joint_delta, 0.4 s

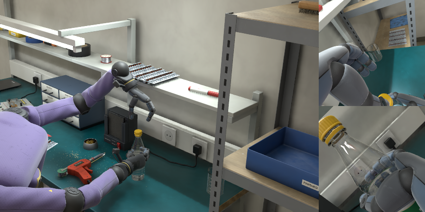R joints 88 -16 -93 52 133 12 30, 606 305 109, -11 99 -7, 99 11 1, 22, tips 18 22 103, 26 60 105, 7 60 105. L joints 101 47 -43 92 80 -94 33, 620 271 280, -6 -27 -96, -98 19 1, 53, tips 17 -6 106, 26 -74 106, 7 -74 106. Torso joints 157. Camera 636 -1267 937, 3 93 -37, 100 -3 3

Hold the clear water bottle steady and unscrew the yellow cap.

R494501501499496498501485t500529490i500475487m500487495 L495481488457542492143499t500500500i500500500m500500500
